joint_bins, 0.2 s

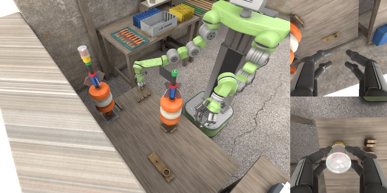R joints 29 36 28 24 146 106 27, 578 -476 59, -1 -1 -100, 0 100 -1, 30, tips 19 -23 145, 18 24 145, -18 23 145, -18 -23 145. L joints 6 25 68 47 49 -133 -70, 683 257 429, 56 6 -83, 32 91 28, 35, tips 18 26 147, 18 -25 147, -18 -25 146, -18 25 146. Torso joints 551. Base. Camera 1180 458 1235, -36 -52 -77, -78 62 -6

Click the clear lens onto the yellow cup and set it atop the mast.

128 123 138 130 124 137 123 32 128 125 130 128 131 131 128 131 131 128 125 131 128 126 130 129 129 127 129 71 128 128 128 128 128 128 128 128 128 128 128 128 128 128 128 128
